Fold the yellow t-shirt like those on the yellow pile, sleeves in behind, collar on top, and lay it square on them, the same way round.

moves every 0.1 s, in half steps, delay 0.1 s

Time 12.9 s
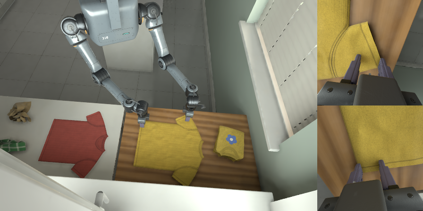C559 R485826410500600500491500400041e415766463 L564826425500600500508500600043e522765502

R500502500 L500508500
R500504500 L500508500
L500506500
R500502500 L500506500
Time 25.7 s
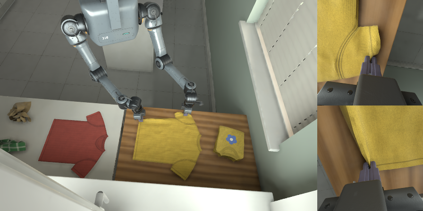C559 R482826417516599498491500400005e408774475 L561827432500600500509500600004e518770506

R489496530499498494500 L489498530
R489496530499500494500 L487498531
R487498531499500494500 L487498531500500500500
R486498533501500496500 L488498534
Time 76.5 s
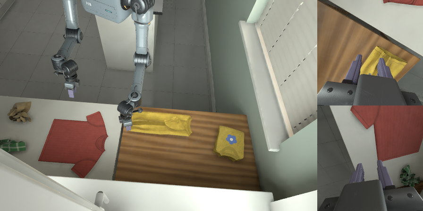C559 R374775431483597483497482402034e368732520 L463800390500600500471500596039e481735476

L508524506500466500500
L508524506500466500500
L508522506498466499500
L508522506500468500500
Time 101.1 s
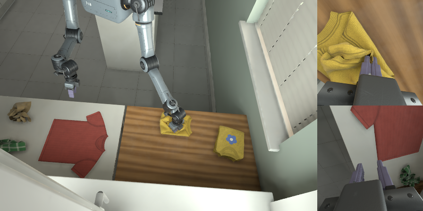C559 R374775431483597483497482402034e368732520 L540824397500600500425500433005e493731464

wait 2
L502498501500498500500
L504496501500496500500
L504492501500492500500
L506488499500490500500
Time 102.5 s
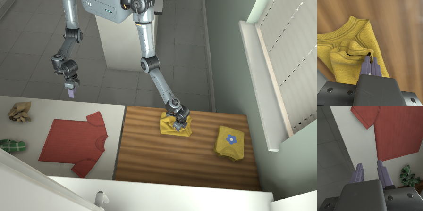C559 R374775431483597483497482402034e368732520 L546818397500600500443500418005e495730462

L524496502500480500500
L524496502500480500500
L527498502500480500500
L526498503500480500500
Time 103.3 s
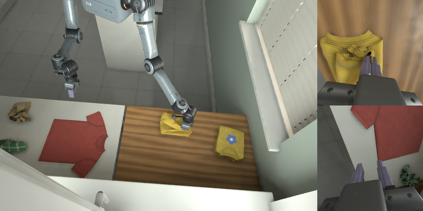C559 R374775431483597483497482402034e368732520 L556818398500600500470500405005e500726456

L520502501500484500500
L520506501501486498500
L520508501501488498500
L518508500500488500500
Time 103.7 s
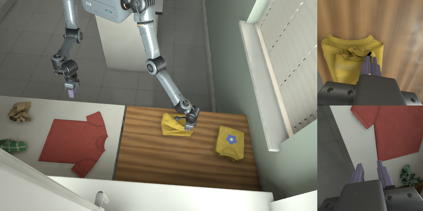C559 R374775431483597483497482402034e368732520 L561818398500600500481500402005e504724453

L516510500498490499500
L513508500498490499500
L509508502500492500500
L507504501500494500500
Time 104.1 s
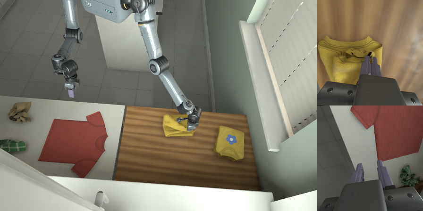C559 R374775431483597483497482402034e368732520 L564820398500600500489500401005e508721451

hold
hold
hold
hold
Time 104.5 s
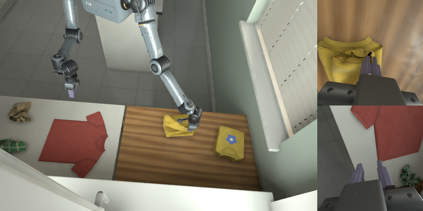C559 R374775431483597483497482402034e368732520 L565821398500600500492500400005e509720450

hold
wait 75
L500504500500498500500
L500508500500496500500
L500510500500494500500
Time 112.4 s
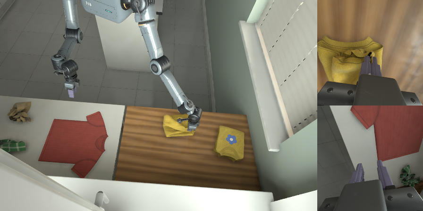C559 R374775431483597483497482402034e368732520 L565821398500600500492500400005e509720450

L500514500500492500500
L498514499500490500500
L497510500500490500510
L499506502500492500503
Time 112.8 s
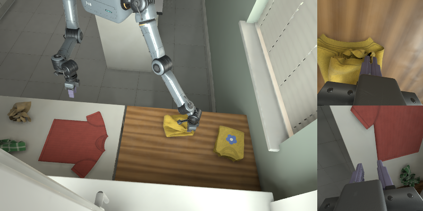C559 R374775431483597483497482402034e368732520 L565824398500600500499500400005e512718448

L499504502500494500510
L500502503500496500500
L499502504500498500518
L499502504500498500500
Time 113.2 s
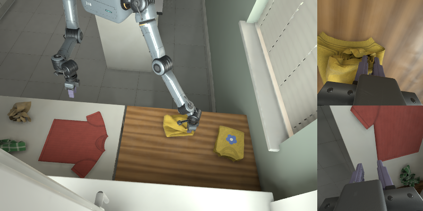C559 R374775431483597483497482402034e368732520 L565825398500600500502500400016e512717448

L499502504500498500509
L499500504500498500500
L501502506500498500508
L501502506
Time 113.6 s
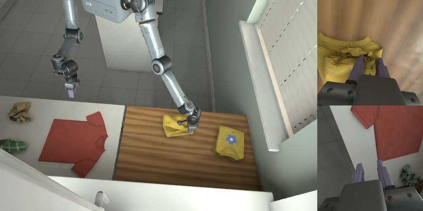C559 R374775431483597483497482402034e368732520 L565825399500600500504500400038e511718449

L499500504500498500509
L499500504
L499502504500500500505
L500502503500500500500
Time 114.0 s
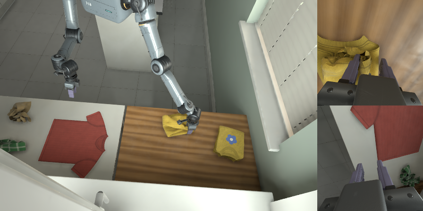C559 R374775431483597483497482402034e368732520 L565825400500600500505500400053e511719449

L500500500
hold
L500498500
L499494502
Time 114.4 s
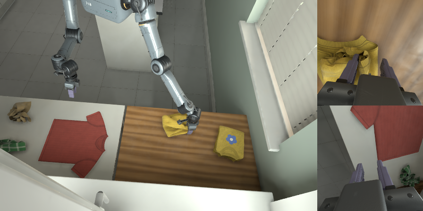C559 R374775431483597483497482402034e368732520 L565825400500600500505500400053e511719449

L497488500
L497478500
L496468502
L495460503
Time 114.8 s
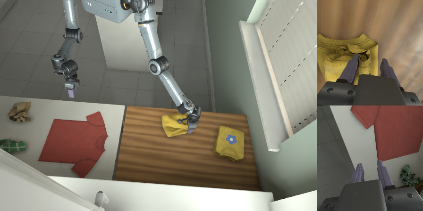C559 R374775431483597483497482402034e368732520 L564821400500600500505500400053e507721451

L492454504
L492448504
L493446502
L494456501
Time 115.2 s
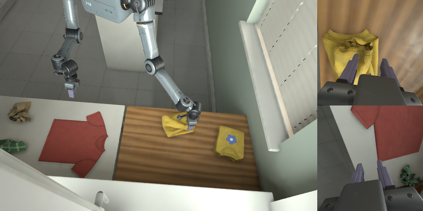C559 R374775431483597483497482402034e368732520 L563810401500600500505500400053e501725455

L494470501
L496484502
hold
L500500500
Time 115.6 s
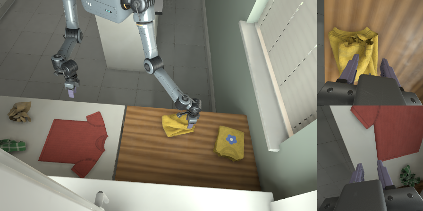C559 R374775431483597483497482402034e368732520 L562804401500600500505500400053e500727458

hold
hold
R500504500
R500508500e500508500 L502498501e501508498
R500514500e503516500 Le502516501
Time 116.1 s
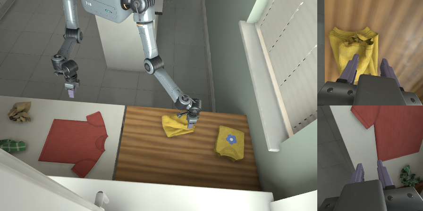C559 R374775431483597483497482402034e368732520 L562804401500600500505500400053e500727458

R500520500e503522500 Le503524505
R500524500e502526501 L500500500e505528509
R500530500e502530501 Le508534512
R502534501e502534501 Le511538515
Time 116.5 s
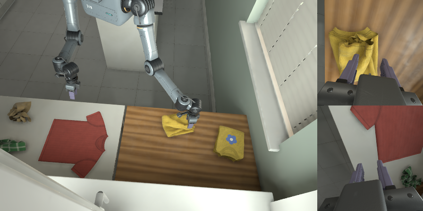C559 R374780431483597483497482402034e368736520 L562804401500600500505500400053e500732459

R500536500e500538500 Le513540516
R500538500e500540500 Le516542516
R500540500e500540500 Le519542515
R500542500e498540499 Le520542516
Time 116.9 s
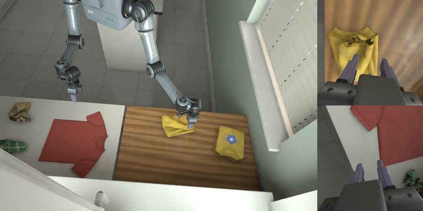C559 R374788431483597483497482402034e368744521 L562804401500600500505500400053e503741462

R500542500e498540499 Le523540516
R500540500e500540500 Le523540516
R500538500e502540501 Le524538515
R500536500e503540500 Le524536515
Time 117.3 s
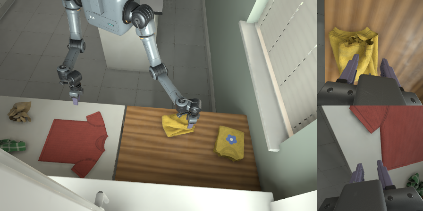C559 R374798431483597483497482402034e368753520 L562804401500600500505500400053e507750466

R500534500e503536500 Le523532513
R500530500e503530500 Le518526510
R500524500e500524500 Le515522507
R500518500e500520500 L500502500e512516505
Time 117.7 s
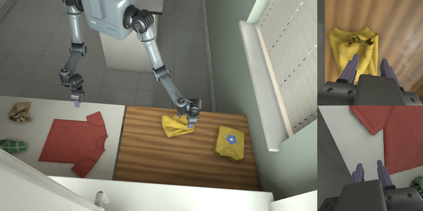C559 R374805431483597483497482402034e368761520 L562804401500600500505500400053e512757469

R500514500e500514500 Le507512504
R500508500e498508499
hold
hold
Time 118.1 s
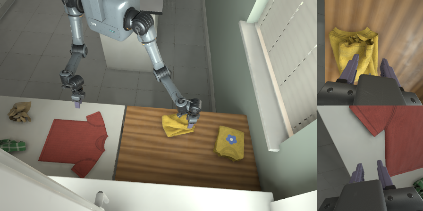C559 R374807431483597483497482402034e368764520 L562804401500600500505500400053e514760470

L493502502500502500503
L484502507500506500509
L474504512500512500500
L470504514500516500515
L466506513502518501500
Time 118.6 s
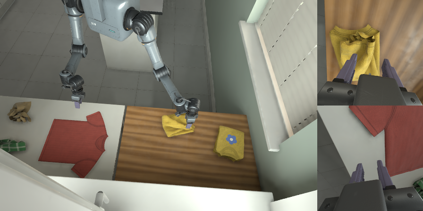C559 R374807431483597483497482402034e368764520 L559804403500600500500500400062e513761473

L466508513500520500506
L467512515500520500500
L469512513500520500507
L474514510500520500500
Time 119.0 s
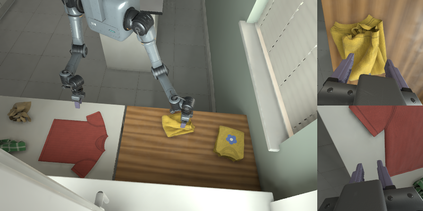C559 R374807431483597483497482402034e368764520 L551806406500600500486500401075e510764478

L478516508500520500506
L479516506502520501500
L482518506502518501500e472508508
L486524504500514500500
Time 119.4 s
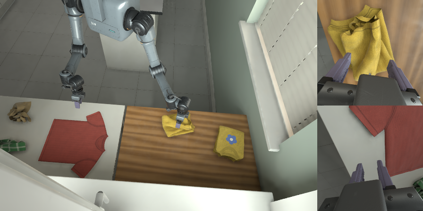C559 R374807431483597483497482402034e368764520 L546809408500600500470500404088e506765482

L487530503500510500500
L493530502500508500500
L497530500
L498526499
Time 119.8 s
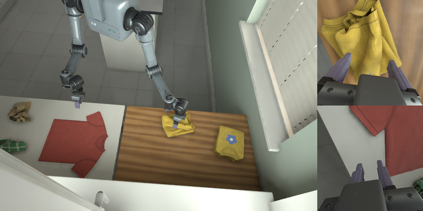C559 R374807431483597483497482402034e368764520 L544815408500600501462501408088e500767482

L499526502
L499522502
L500518500
L501512498
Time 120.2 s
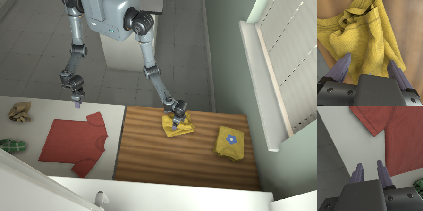C559 R374807431483597483497482402034e368764520 L543821409500600501462500408088e496767481

L503508500
hold
hold
hold
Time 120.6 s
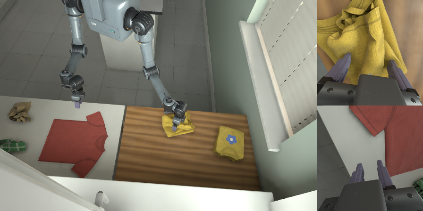C559 R374807431483597483497482402034e368764520 L544823408500600501462500408088e495767480

hold
L500502500
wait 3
L500502500
hold
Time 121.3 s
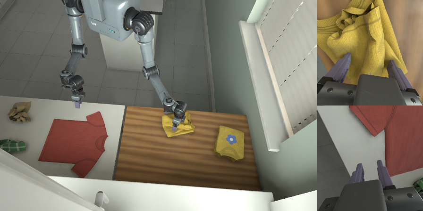C559 R374807431483597483497482402034e368764520 L544823408500600501462500408088e495767480

hold
L500502500
hold
hold
L500502500
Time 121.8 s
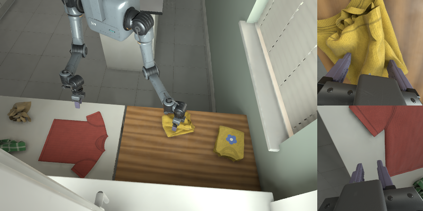C559 R374807431483597483497482402034e368764520 L544824408500600501462500408088e495767480

hold
L500502500
L500502500
hold
hold
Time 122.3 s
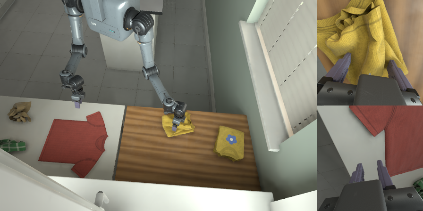C559 R374807431483597483497482402034e368764520 L544824408500600501462500408088e495767480

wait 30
L500504500498502499500
L500508500
L497510500
L500508500
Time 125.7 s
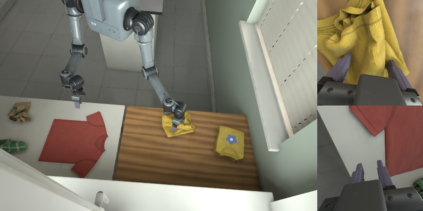C559 R374807431483597483497482402034e368764520 L543825408500600500461500408088e494767480

L500506500
L500506500
L497504500500504500500
L494502498500506500500
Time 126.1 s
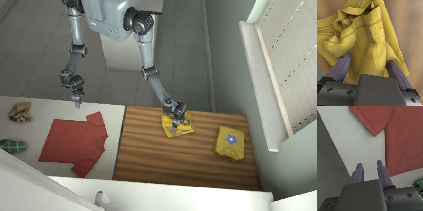C559 R374807431483597483497482402034e368764520 L543826408500600500461500408088e493767479

L491504495500508500500
L489504491500512500500
L488502490500514500500
L483502489500516500500
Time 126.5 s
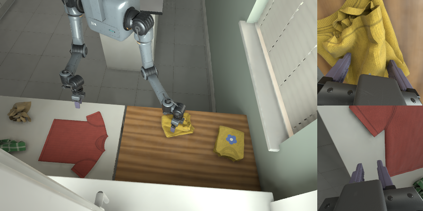C559 R374807431483597483497482402034e368764520 L542826407501600500454500411088e492767479

L482502488500520500500
L479502485502522501500
L478502482502524501500
L477502481499526502500
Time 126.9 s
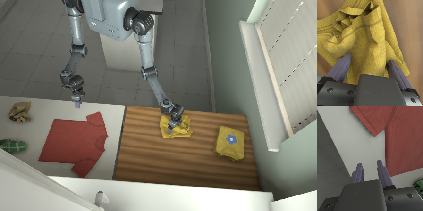C559 R374807431483597483497482402034e368764520 L538826404500600500442500419088e492767479

L474502481499528502500
L472502480500528500500
L474502478500528500500
L475502480500528500500
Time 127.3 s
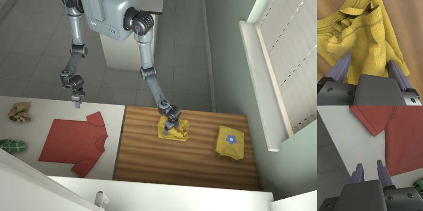C559 R374807431483597483497482402034e368764520 L533826400500600500427500432088e491767478

L474502481500528500500
L474502481500528500500
L474502478500528500500
L474502478500528500500
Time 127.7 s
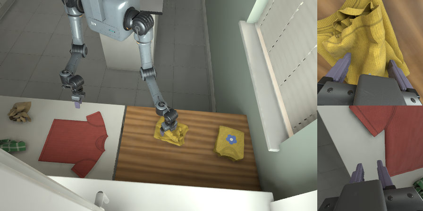C559 R374807431483597483497482402034e368764520 L528826395501600500414500449088e490767476

L475502480500528500500
L475502480499528502500
L475502480499528502500
L474502481500528500500
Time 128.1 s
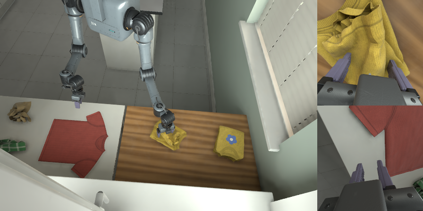C559 R374807431483597483497482402034e368764520 L523826391500600499405500467088e490767475

L474502481500528500500
L475502480500528500500
L475502480500530500500
L475502480500528500500
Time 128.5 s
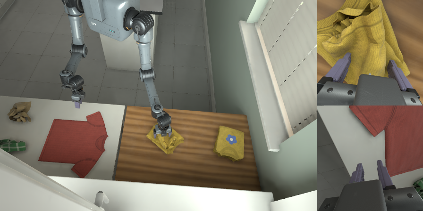C559 R374807431483597483497482402034e368764520 L518826387500600499401500488088e489766472

L475502480500528500500
L475502480500528500500
L474502481500528500500
L474502481500528500500
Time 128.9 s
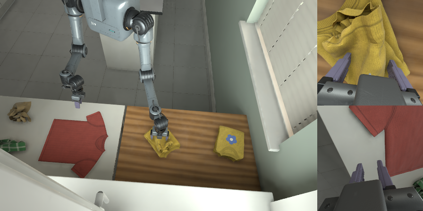C559 R374807431483597483497482402034e368764520 L513826382501600499400501509088e489766470

L475502480500528500500
L475502480500528500500
L475502480500528500500
L475502480500528500500
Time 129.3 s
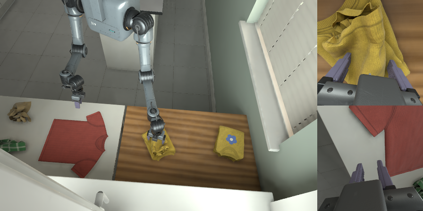C559 R374807431483597483497482402034e368764520 L508826378501600500404501529088e488765467

L475502480500526500500
L477502481499526502500
L478502482499526502500
L479502485500522500500
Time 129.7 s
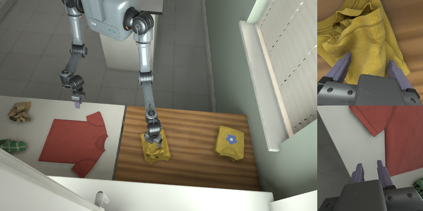C559 R374807431483597483497482402034e368764520 L503826374500600499412501548088e487764464

L482502488500518500500
L483502489500518500500
L486502489500516500500
L488502490500512500500
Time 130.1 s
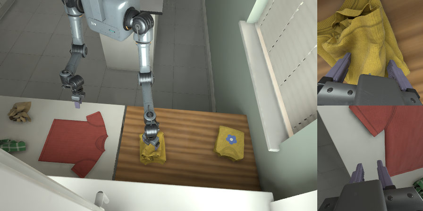C559 R374807431483597483497482402034e368764520 L499826371500600500420501560088e487763461

L492502494500508500500
L495502496500506500500
L497502497500504500500
hold
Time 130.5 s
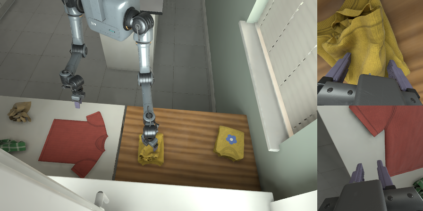C559 R374807431483597483497482402034e368764520 L498826369500600500424501565088e487762459

hold
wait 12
L499490502500500500497
L499478502500498500495
L498464499500496500500
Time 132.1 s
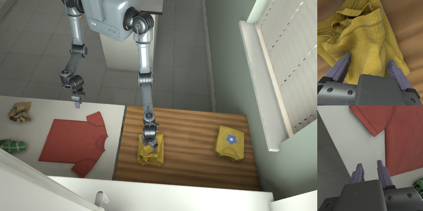C559 R374807431483597483497482402034e368764520 L497825369500600500424501565088e487762459

L501454496500496500492
L499456494502496501500
L498464493502494501495
L496472492500492500500
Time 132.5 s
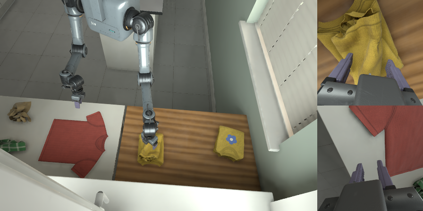C559 R374807431483597483497482402034e368764520 L497816369500600500422500563080e486762459

L495480491500488500493
L493484484500486500500
L489486478500484500493
L487488471500484500500
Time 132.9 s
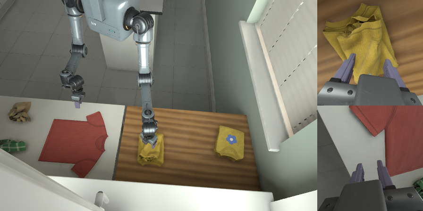C559 R374807431483597483497482402034e368764520 L496811366500600500417500556068e486761456

L485492467500484500492
L482492462500484500500
L481494461500484500497
L484496466500486500500
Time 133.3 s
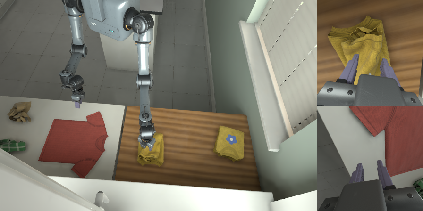C559 R374807431483597483497482402034e368764520 L493809359500600500411500546053e486757450

L489498478500490500500
L496500489
hold
hold
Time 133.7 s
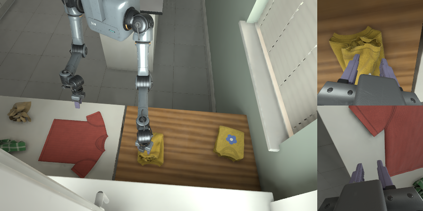C559 R374807431483597483497482402034e368764520 L490809354500600500408500539050e485754444

hold
L493502499
L487506500500498500497
L483508499500494500500
L482512500500494500500
